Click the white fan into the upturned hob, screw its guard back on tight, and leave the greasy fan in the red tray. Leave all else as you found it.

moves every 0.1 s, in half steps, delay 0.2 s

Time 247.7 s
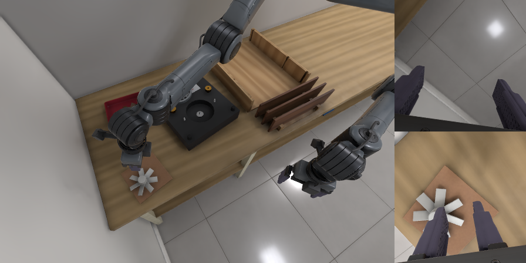C559 R452638304480598500499500600035e519577375 L579651292500600500590500456094e650602349

R506500482
hold
hold
hold
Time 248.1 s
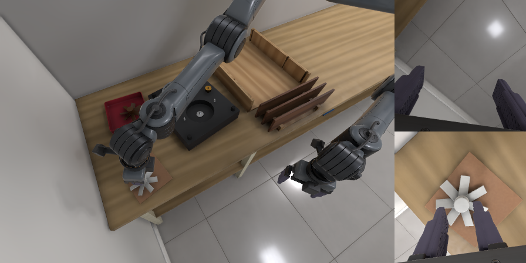C559 R454638298479598500499500600035e519572370 L579651292500600500590500456094e650602349

R497510500
R496520502
R494534501
R493544502
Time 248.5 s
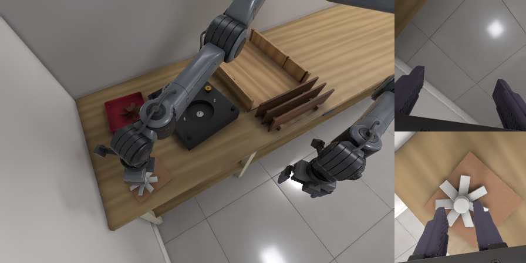C559 R454640298479598500499500600035e519571370 L579651292500600500590500456094e650602349

R494538501
R497526500
R501514498
R500508500
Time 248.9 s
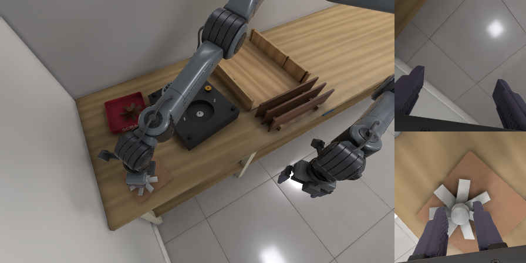C559 R452649298479598500499500600035e517564365 L579651292500600500590500456094e650602349

R500504500
hold
hold
R500500500500500500464
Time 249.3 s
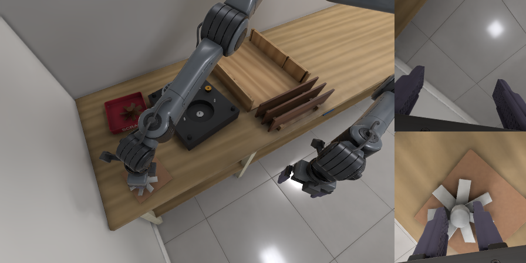C559 R453649298479598500499500600035e517562364 L579651292500600500590500456094e650602349

hold
hold
hold
hold
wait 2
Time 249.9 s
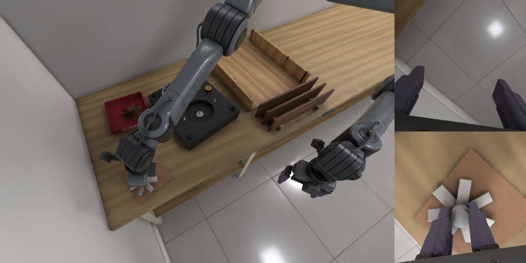C559 R453649298479598500499500600024e517562364 L579651292500600500590500456094e650602349

hold
R500496500e502500501 L500496500
R500486500e502490501 L500486500e500488500
R500474500e500474500 L500474500e500474500
R500460500e502470504 L498462499e500462500
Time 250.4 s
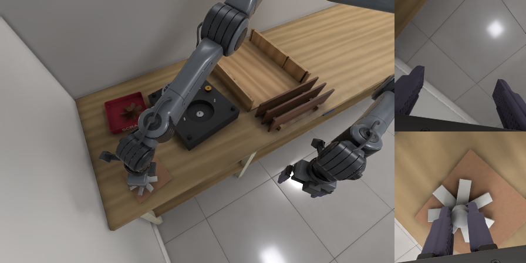C559 R453648299479598500499500600023e517562364 L580650292500600500590500456094e650601349

R500450500e504476511 L498452499e500458500
R502450501e504476511 L500448500e500458500
R502452501e502470507 L502452501e500458500
R500458500e500460500 L500458500e500458500
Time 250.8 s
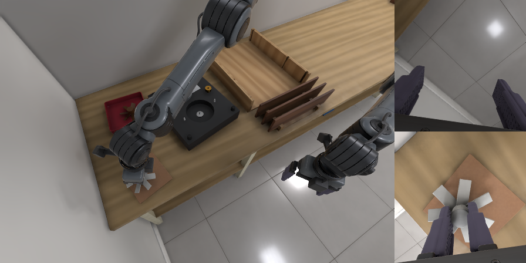C559 R453637298479598500499500600023e517556366 L579638292500600500590500456094e650592349

R500460500e498456499 L500460500e500460500
R500460500e498458499 L500462500e500460500
R500460500e500456497 L500462500e500460500
R500460500e501458498 L500462500e500460500
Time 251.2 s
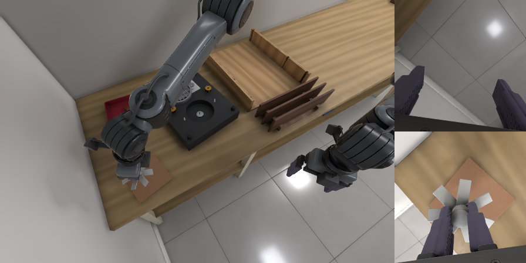C559 R453627298479598500499500600023e517547366 L579629292500600500590500456094e650583349

R500458500e502462501 L500458500e500460500
R500460500e500460500 L500458500e500460500
R500464500e498458499 L500462500e500460500
R500470500e498446493 L500470500e500460500
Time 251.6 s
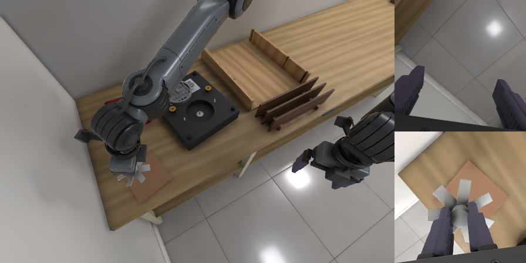C559 R453620298479598500499500600023e518538366 L579621292500600500590500456094e650574349

R500482500e497446488 L500482500e502470501
Re496472492
hold
hold
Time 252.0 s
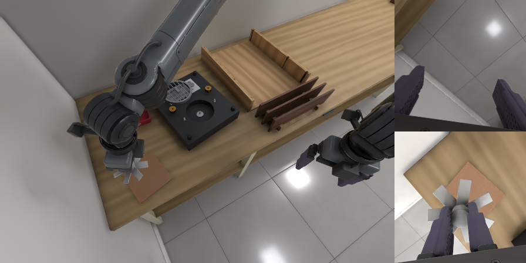C559 R453615298479598500499500600023e517528364 L579617292500600500590500456094e650568349

hold
hold
R509502512 L500500500
R518504526
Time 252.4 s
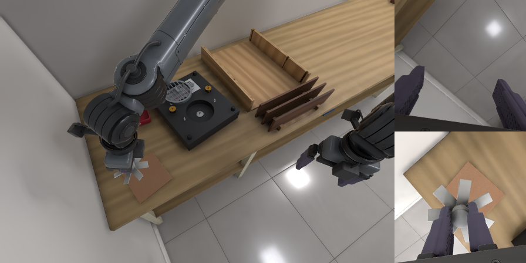C559 R453615298479598500499500600023e517529364 L579617292500600500590500456094e650568349

R533512545
R540512553
R549514565
R563518586
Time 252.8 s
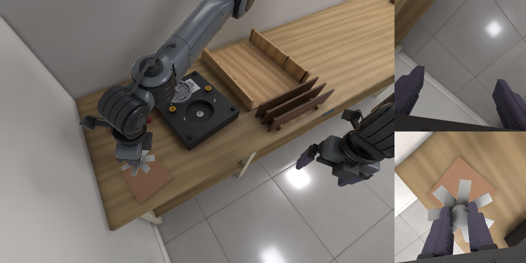C559 R460617308479598499499500600023e523549379 L579617292500600500590500456094e650568349

R575522603
R582524610
R582522610
R580522609
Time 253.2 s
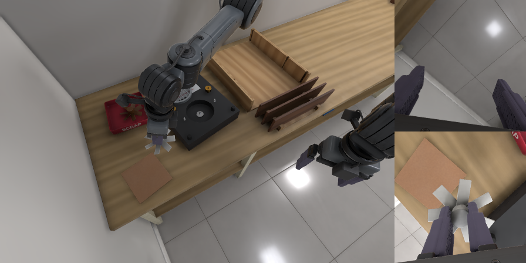C559 R474621327479598499499500600023e536567403 L579617292500600500590500456094e650568349

R580524609
R579524608
R574524601
R559528580
